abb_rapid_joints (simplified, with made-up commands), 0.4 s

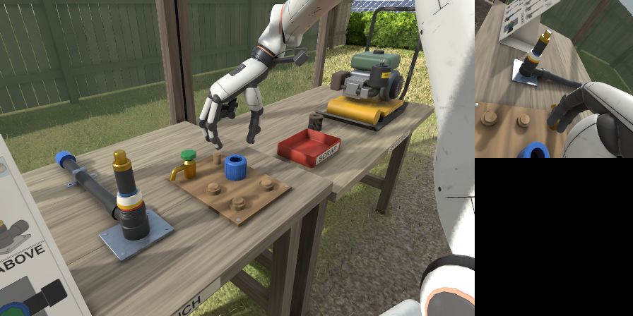R joints 15 28 84 12 90 -133, 639 -16 125, -1 0 -100, 19 98 0, 65, tips 21 23 177, 34 109 178, 9 109 178, -14 57 94, -31 55 84. Torso joints 398. Base. Camera 41 266 427, 79 -39 -48, -44 -90 0
MoveAbsJ [14.8,27.6,84.2,12.1,89.6,-132.7], v10, fine, tool0;
g_MoveTo 64.8;
Set_thumb [21.1,23.0,176.8];
Set_index [33.9,109.0,178.0];
Set_middle [8.8,109.3,177.9];
Set_ring [-13.9,57.3,93.5];
Set_little [-30.6,55.5,84.4];
Set_torso [397.6];
Set_base [0.0,0.0,0.0];

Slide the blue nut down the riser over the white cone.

MoveAbsJ [15.5,28.3,83.9,12.2,88.7,-132.7], v30, fine, tool0;
g_MoveTo 64.6;
Set_thumb [21.3,23.8,176.8];
Set_middle [8.8,109.2,178.1];
Set_ring [-14.0,57.3,93.3];
Set_little [-29.8,55.7,84.1];
Set_base [-0.1,0.0,0.0];
